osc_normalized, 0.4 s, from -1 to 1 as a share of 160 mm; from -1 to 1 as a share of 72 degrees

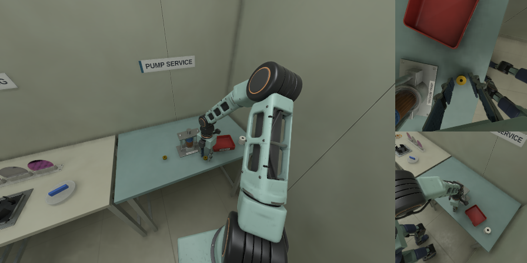R 501 -26 29, -1 -1 -100, -78 -63 1, 44. Base. Camera 2 119 691, 74 -14 -66, -19 -98 0

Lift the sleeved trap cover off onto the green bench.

[0.001, 0.001, 0.299, -0.001, -0.001, -0.015, -0.16, 0.000, 0.000, 0.000]
